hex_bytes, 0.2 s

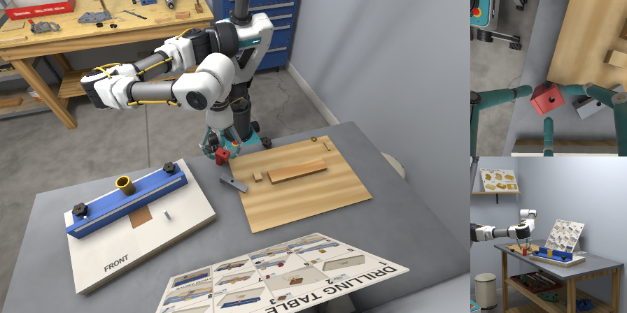R -54 587 468, 0 100 0, 4 0 -100, 55, tips 0 -34 199, 30 17 199, -30 17 199. Base. Camera 654, -2 79 61, 100 2 0

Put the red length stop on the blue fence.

80080980D800800800AF0800800800800800800800800800800800800
